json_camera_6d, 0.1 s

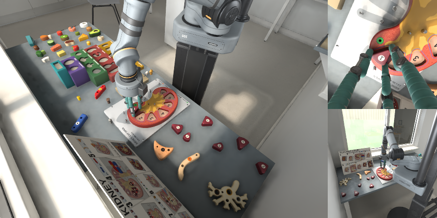R -137 -1 760, -5 59 81, 86 -39 33, 44. Base. Camera 653, 4 -60 -80
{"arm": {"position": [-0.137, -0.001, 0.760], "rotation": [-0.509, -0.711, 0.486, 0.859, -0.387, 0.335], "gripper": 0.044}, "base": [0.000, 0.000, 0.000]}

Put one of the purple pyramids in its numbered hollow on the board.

{"arm": {"position": [-0.137, 0.000, 0.762], "rotation": [-0.509, -0.711, 0.486, 0.859, -0.386, 0.335], "gripper": 0.037}, "base": [0.000, 0.000, 0.000]}
